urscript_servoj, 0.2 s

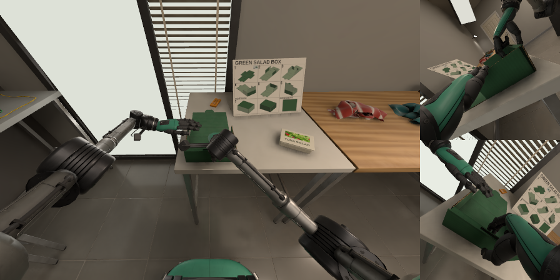R joints 32 14 -45 112 -2 -90 45, 489 -15 907, 11 0 -99, 99 2 11, 37, tips 15 21 124, 24 72 125, 6 72 125, -10 41 67, -22 39 60. L joints 69 15 -45 16 116 -83 -102, 610 126 870, 3 -50 -87, -8 86 -50, 28, tips 52 -105 74, 27 -143 97, 4 -153 102, -18 -145 98, -40 -123 85. Torso joints 278. Base. Head 0 39. Camera 121 -1 1337, 72 0 -69, 0 -100 0
servoj([0.5537, 0.2360, -0.7793, 1.9575, -0.0375, -1.5794, 0.7863]) # right
rq_move(158) # right
set_thumb([0.015, 0.021, 0.124]) # right
set_index([0.024, 0.072, 0.125]) # right
set_middle([0.006, 0.072, 0.125]) # right
set_ring([-0.010, 0.041, 0.067]) # right
set_little([-0.022, 0.039, 0.060]) # right
servoj([1.1988, 0.2590, -0.7907, 0.2862, 2.0199, -1.4485, -1.7830]) # left
rq_move(180) # left
set_thumb([0.052, -0.105, 0.074]) # left
set_index([0.027, -0.143, 0.097]) # left
set_middle([0.004, -0.153, 0.102]) # left
set_ring([-0.018, -0.145, 0.098]) # left
set_little([-0.040, -0.123, 0.085]) # left
set_torso([0.278])
set_base([0.000, 0.000, 0.0000])
set_head([-0.0017, 0.6797])

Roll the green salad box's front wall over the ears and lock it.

servoj([0.5585, 0.2326, -0.7778, 1.9482, -0.0343, -1.5770, 0.7840]) # right
set_index([0.024, 0.071, 0.125]) # right
set_little([-0.021, 0.039, 0.060]) # right
servoj([1.2212, 0.2213, -0.8490, 0.1908, 2.0411, -1.4316, -1.8612]) # left
rq_move(156) # left
set_thumb([0.055, -0.096, 0.084]) # left
set_index([0.026, -0.143, 0.097]) # left
set_ring([-0.018, -0.144, 0.097]) # left
set_base([0.000, 0.000, 0.0002])
